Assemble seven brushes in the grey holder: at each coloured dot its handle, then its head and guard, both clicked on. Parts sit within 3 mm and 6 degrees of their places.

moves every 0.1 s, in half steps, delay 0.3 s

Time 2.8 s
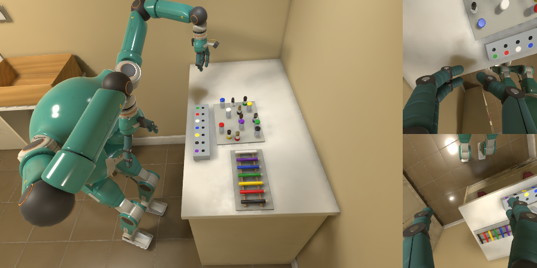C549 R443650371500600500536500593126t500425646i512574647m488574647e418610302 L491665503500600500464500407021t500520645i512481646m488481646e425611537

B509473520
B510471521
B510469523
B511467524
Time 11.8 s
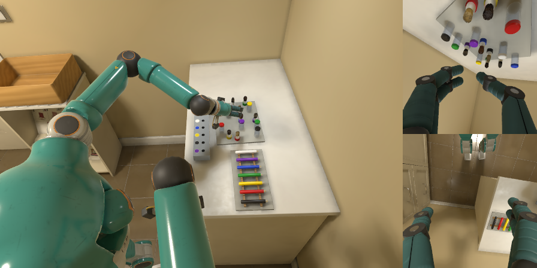C549 R483650304500600500479500598126t500425646i512574647m488574647e493596230 L524680439553564555418521554022t500520645i512481646m488481646e431619439

L523500454470438493500e567510446
L517506452470438493500
L515510452470438493500
L513514454468438494500
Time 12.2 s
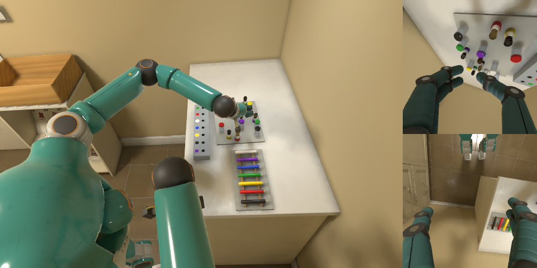C549 R483650304500600500480500598126t500425646i512574647m488574647e493596230 L530680432533574559406533511022t500520645i512481646m488481646e448623429

L510520454468438494500
L508526457468438494500
L507530461470438495500
L506536468470438498500
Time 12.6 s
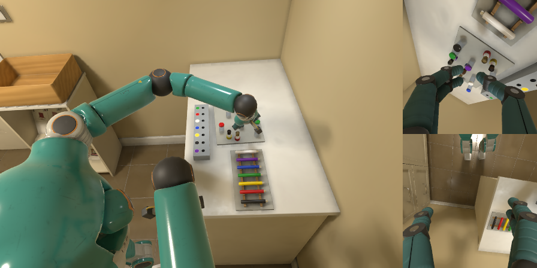C549 R483650304500600500479500598126t500425646i512574647m488574647e493596230 L533682420508587549418534454022t500520645i512481646m488481646e460626417

L504542474470436498500
L503548484471436497500e512522473
L504550493474438496500e508520481
L503540497481450497500e505520488
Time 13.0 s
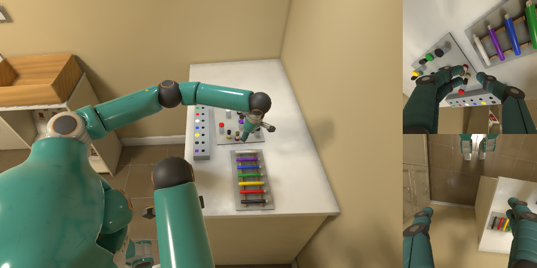C549 R483650304500600500479500598126t500425646i512574647m488574647e493596230 L535688411493596527450520416022t500520645i512481646m488481646e466632408

L500532497486466498500e502518494
L500512500493482499500
hold
L500502500
